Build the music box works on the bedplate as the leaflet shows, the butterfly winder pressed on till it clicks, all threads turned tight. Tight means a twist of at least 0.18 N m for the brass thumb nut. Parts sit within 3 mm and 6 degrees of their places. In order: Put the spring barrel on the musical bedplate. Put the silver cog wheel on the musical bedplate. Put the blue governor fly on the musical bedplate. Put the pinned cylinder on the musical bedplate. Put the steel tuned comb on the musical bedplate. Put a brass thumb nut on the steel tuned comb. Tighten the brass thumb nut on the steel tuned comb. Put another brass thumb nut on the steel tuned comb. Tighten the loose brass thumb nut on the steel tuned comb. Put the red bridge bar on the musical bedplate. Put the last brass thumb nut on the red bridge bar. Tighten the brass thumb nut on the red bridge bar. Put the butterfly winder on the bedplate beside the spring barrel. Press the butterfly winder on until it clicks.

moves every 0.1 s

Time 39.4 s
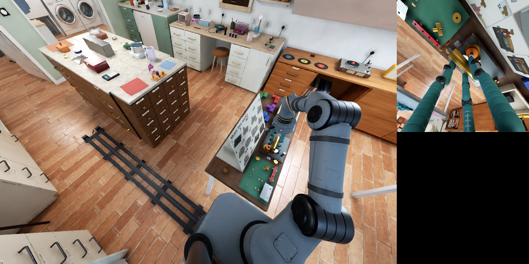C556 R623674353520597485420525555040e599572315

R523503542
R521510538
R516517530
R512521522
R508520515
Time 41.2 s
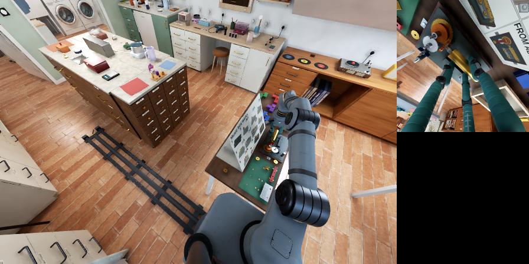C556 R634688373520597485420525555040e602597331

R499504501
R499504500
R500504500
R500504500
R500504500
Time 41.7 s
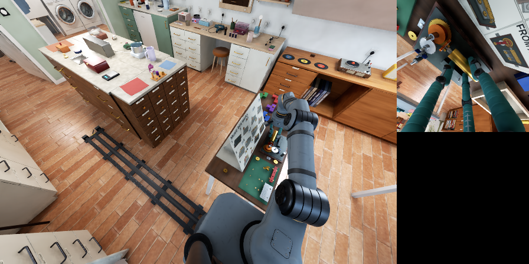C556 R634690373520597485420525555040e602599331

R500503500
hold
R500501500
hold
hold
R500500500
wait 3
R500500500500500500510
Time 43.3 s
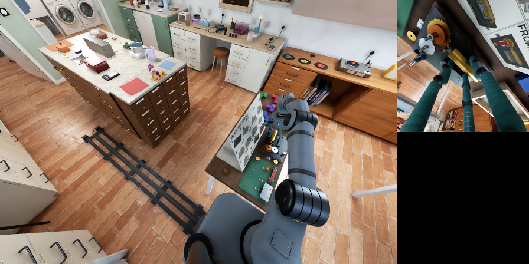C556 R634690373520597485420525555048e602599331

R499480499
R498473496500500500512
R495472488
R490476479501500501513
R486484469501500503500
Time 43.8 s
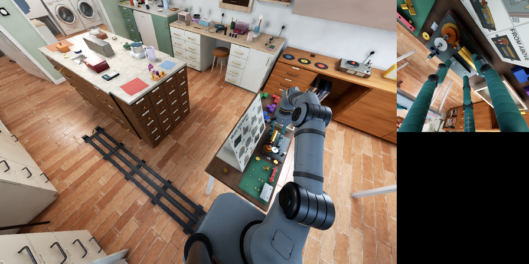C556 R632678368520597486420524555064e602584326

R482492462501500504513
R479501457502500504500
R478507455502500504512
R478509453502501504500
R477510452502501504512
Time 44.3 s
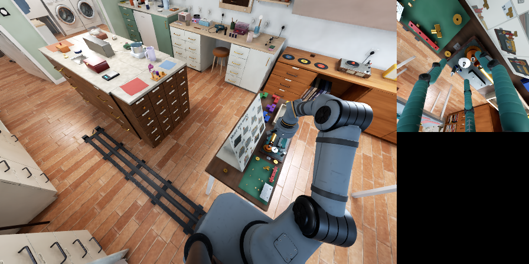C556 R621678346515599491419517556085e602567309

R477510453501500505500e500487470
R478510453501500505513e500489471
R478510453502500505500
R478511453502500505513
R478510453502500505500
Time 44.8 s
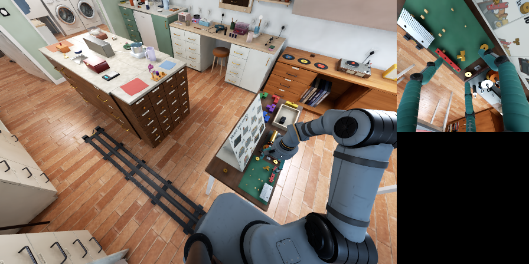C556 R609684321507600496418508556104e600560294

R478510454502500504512
R478510454501500504500
R478510455501500504507
R481511460501500503500e495503482
R484513466501500503500
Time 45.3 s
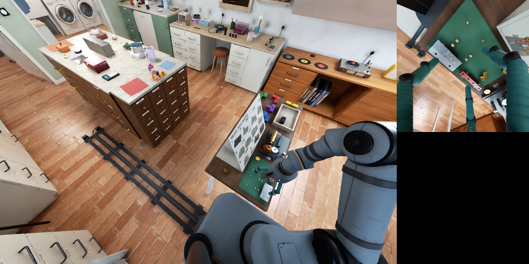C556 R598689297502600500418501557120e596558282

R489512475
R493510484
R495508491
R497505495
Re499505480
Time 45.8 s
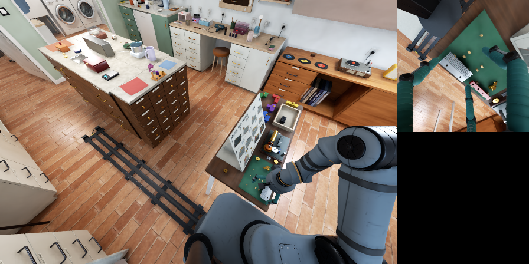C556 R594693289500600501417500556120e594560283

Re500504479
Re500503478
Re500503478
Re499503478
Re499503478
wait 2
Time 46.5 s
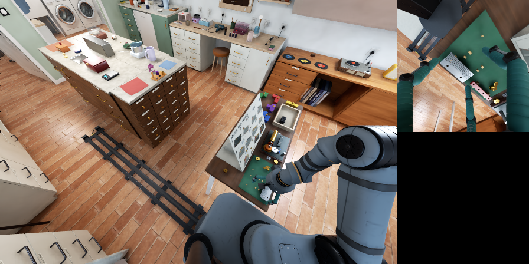C556 R594693289500600500417500556120e594560283

R500506500
R500511500
R500511500
R500509500
R500506500
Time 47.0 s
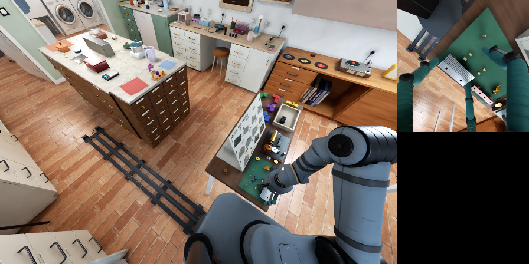C556 R594697289500600500417500556120e594565286

R500503500
R500502500
hold
hold
R500499500500500500483
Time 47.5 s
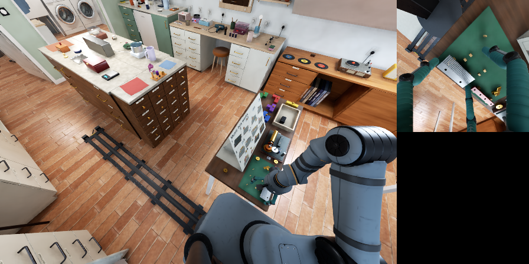C556 R594698289500600500417500556120e594566287

hold
R500500500
hold
hold
hold
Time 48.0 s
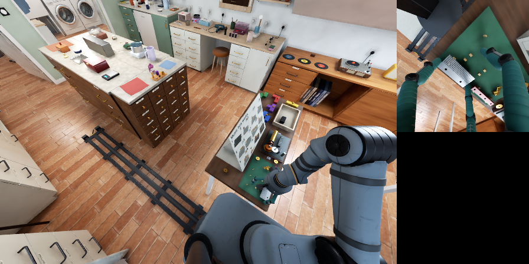C556 R594698289500600500417500556110e594565287

hold
Re502501490
Re502501490
hold
hold
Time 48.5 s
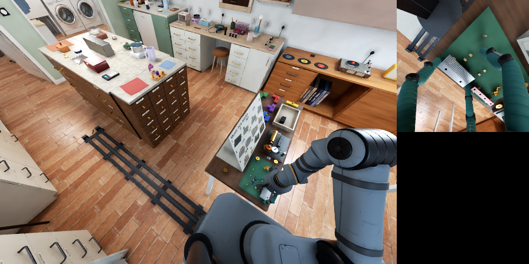C556 R594698289500600500417500556110e595565285

hold
hold
hold
hold
hold
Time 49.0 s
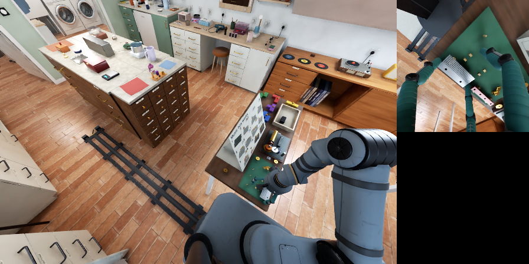C556 R594698289500600500417500556110e594565285

hold
hold
hold
hold
hold
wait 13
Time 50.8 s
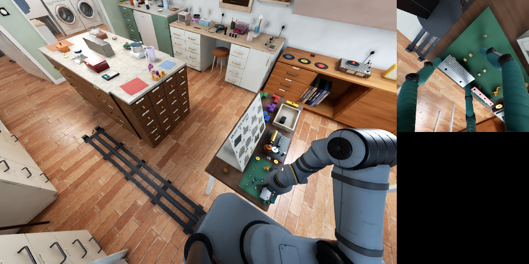C556 R594698289500600500417500556110e594565285

hold
hold
hold
hold
hold
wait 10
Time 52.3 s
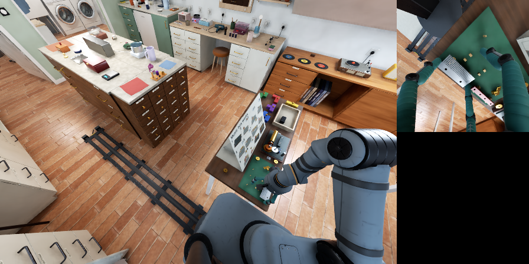C556 R594698289500600500417500556110e594565285

hold
hold
hold
hold
hold
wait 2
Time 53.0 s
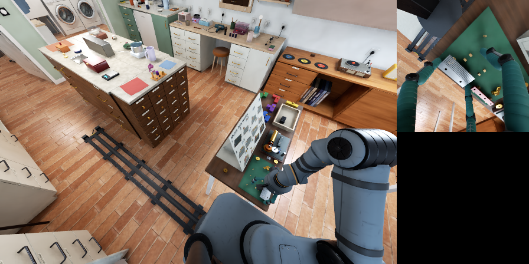C556 R594698289500600500417500556110e594565285

hold
hold
hold
hold
hold
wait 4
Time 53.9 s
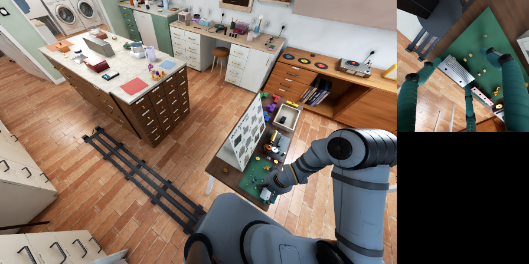C556 R594698289500600500417500556110e594565285

hold
hold
hold
hold
hold
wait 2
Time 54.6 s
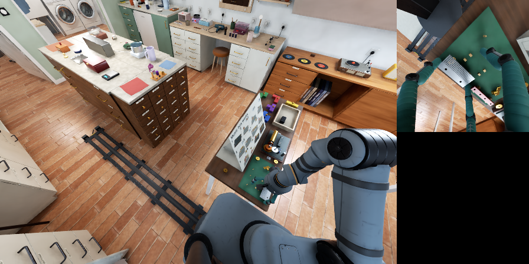C556 R594698289500600500417500556110e594565285

hold
hold
hold
hold
hold
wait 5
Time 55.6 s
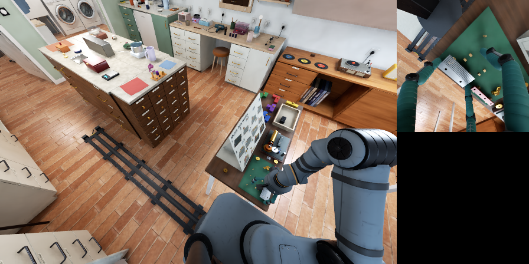C556 R594698289500600500417500556110e594565285

hold
hold
hold
hold
hold
hold
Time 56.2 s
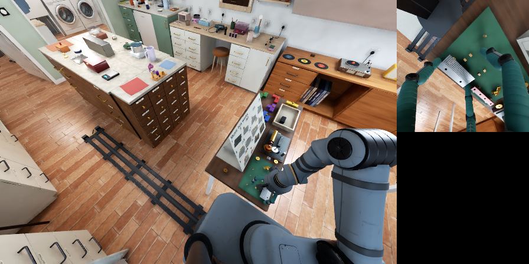C556 R594698289500600500417500556110e594565285

hold
hold
hold
hold
hold
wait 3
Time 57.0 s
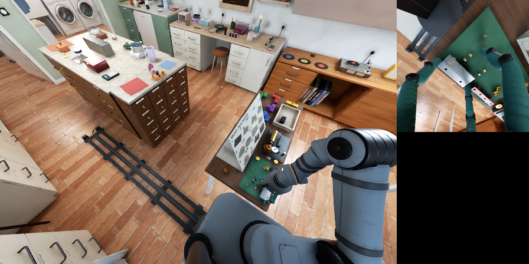C556 R594698289500600500417500556110e594565285

hold
hold
hold
hold
hold
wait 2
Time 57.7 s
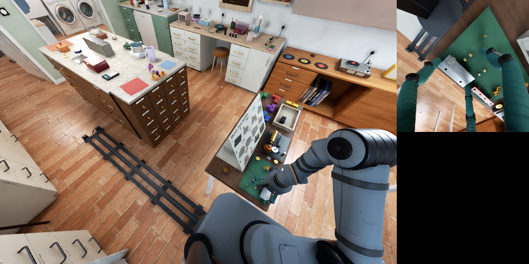C556 R594698289500600500417500556110e594565285

hold
hold
hold
hold
hold
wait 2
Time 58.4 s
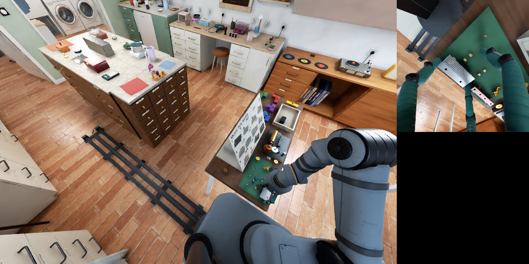C556 R594698289500600500417500556110e594565285

hold
hold
hold
hold
hold
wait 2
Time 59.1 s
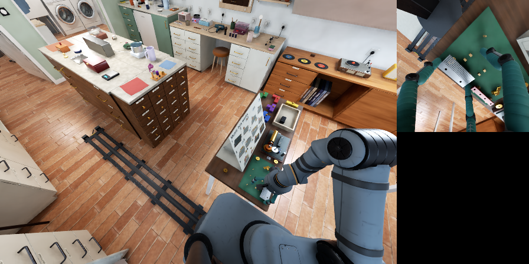C556 R594698289500600500417500556110e594565285

hold
hold
hold
hold
hold
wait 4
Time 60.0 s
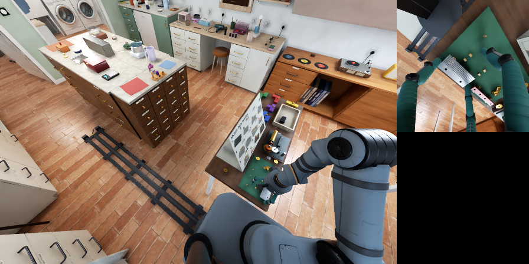C556 R594698289500600500417500556110e594565285

hold
hold
hold
hold
hold
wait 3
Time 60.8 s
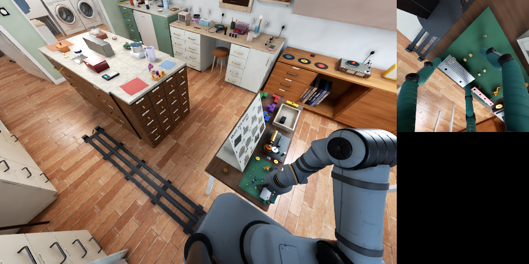C556 R594698289500600500417500556110e594565285

hold
hold
hold
hold
hold
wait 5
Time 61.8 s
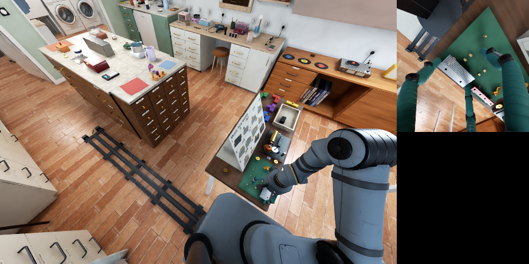C556 R594698289500600500417500556110e594565285

hold
hold
hold
hold
hold
hold
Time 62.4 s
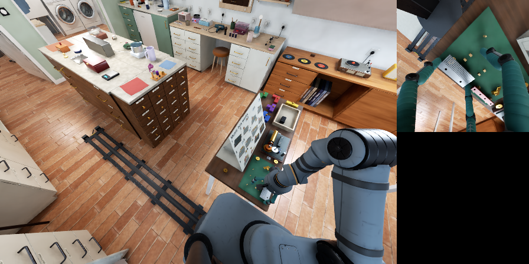C556 R594698289500600500417500556110e594565285

hold
hold
hold
hold
hold
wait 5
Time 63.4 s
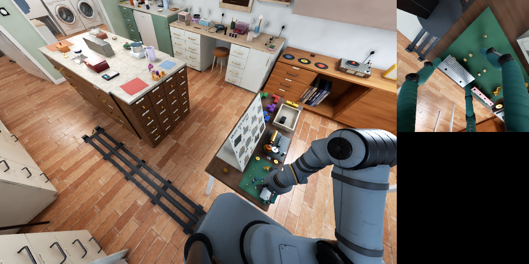C556 R594698289500600500417500556110e594565285

hold
hold
hold
hold
hold
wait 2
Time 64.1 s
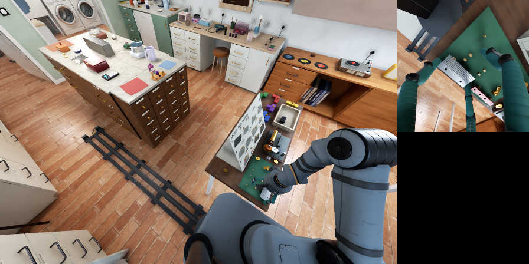C556 R594698289500600500417500556110e594565285

hold
hold
hold
hold
hold
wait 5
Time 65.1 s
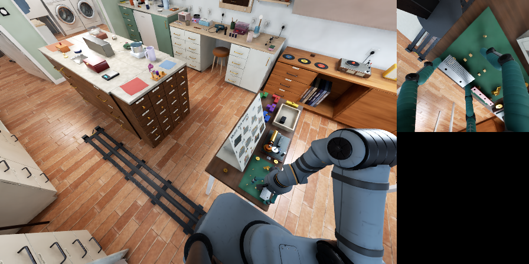C556 R594698289500600500417500556110e594565285

hold
hold
hold
hold
hold
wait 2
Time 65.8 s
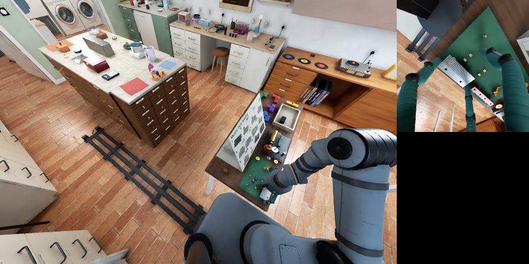C556 R594698289500600500417500556110e594565285

hold
hold
hold
hold
hold
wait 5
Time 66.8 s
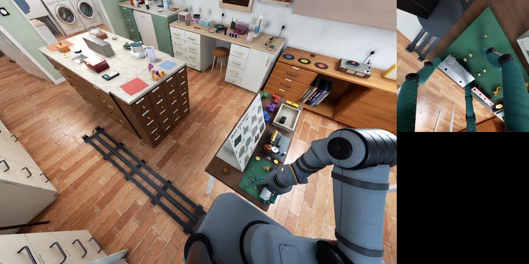C556 R594698289500600500417500556110e594565285

hold
hold
hold
hold
hold
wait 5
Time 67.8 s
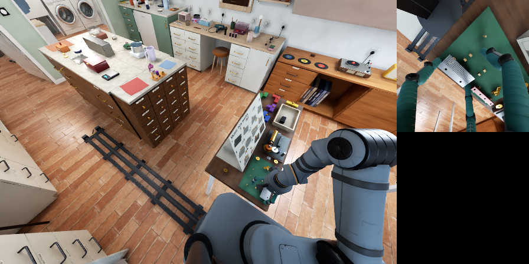C556 R594698289500600500417500556110e594565285

hold
hold
hold
hold
hold
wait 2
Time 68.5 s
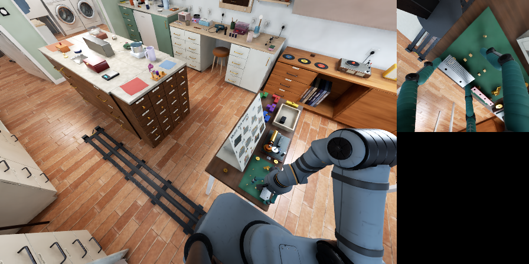C556 R594698289500600500417500556110e594565285

hold
hold
hold
hold
hold
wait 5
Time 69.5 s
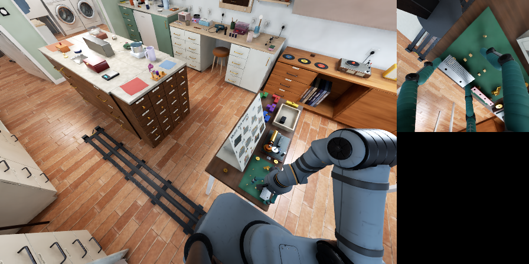C556 R594698289500600500417500556110e594565285

hold
hold
hold
hold
hold
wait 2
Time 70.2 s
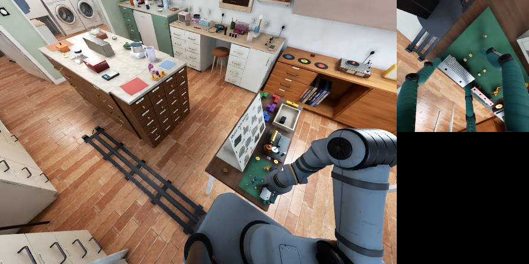C556 R594698289500600500417500556110e594565285

hold
hold
hold
hold
hold
hold
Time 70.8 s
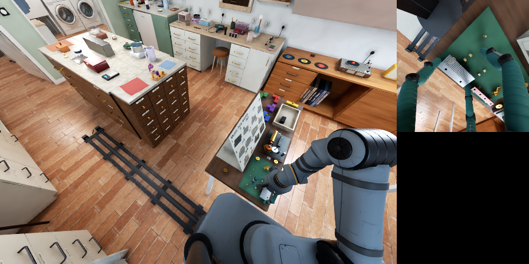C556 R594698289500600500417500556110e594565285

hold
hold
hold
hold
hold
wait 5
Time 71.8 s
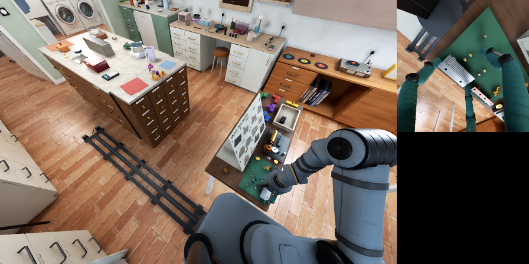C556 R594698289500600500417500556110e594565285

hold
hold
hold
hold
hold
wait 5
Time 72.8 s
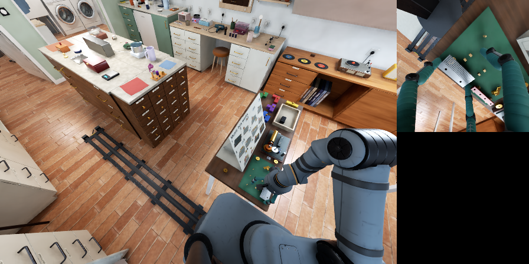C556 R594698289500600500417500556110e594565285

hold
hold
hold
hold
hold
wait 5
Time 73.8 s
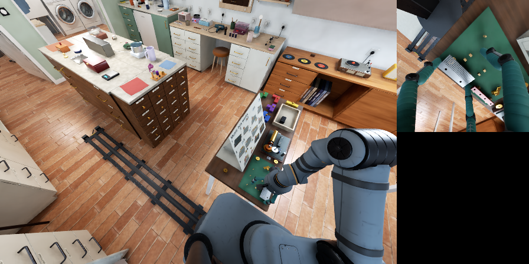C556 R594698289500600500417500556110e594565285

hold
hold
hold
hold
hold
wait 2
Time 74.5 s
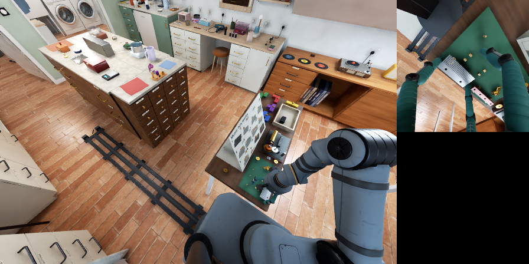C556 R594698289500600500417500556110e594565285

hold
hold
hold
hold
hold
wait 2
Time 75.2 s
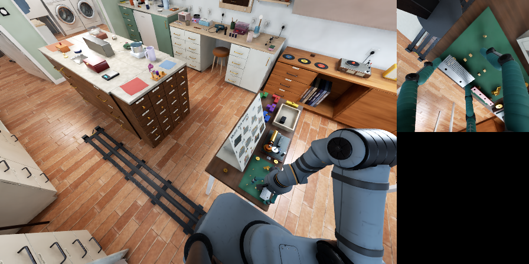C556 R594698289500600500417500556110e594565285

hold
hold
hold
hold
hold
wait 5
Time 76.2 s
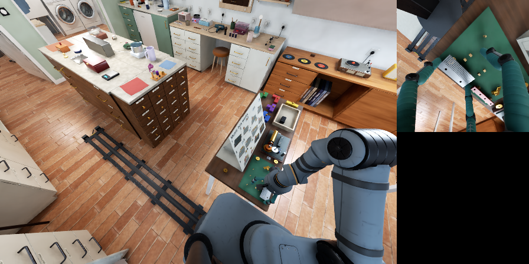C556 R594698289500600500417500556110e594565285

hold
hold
hold
hold
hold
hold
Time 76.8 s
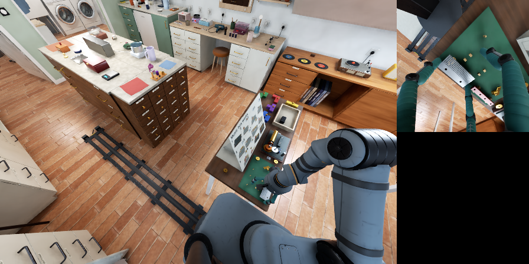C556 R594698289500600500417500556110e594565285

hold
hold
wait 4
R500495500
R501489501e501490488
R503482506500500498500
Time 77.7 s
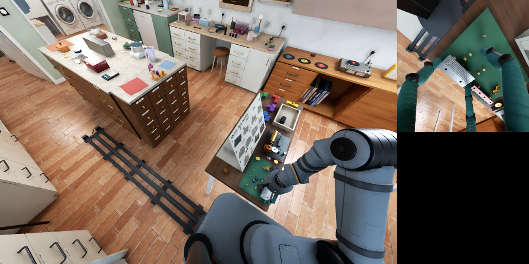C556 R594696289500600500418500557110e594563282

R506478512499500496500
R512478522499501494500
R517481532499500495500
R521486540
R524491546500500499500
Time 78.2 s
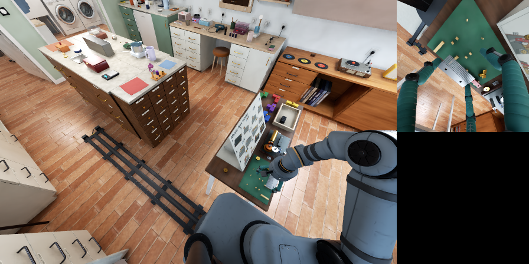C556 R601685302506600498418506556110e596557279

R525494547e514509518
R526495548e514514519
R526496549
R526497549
R526497549501500500500
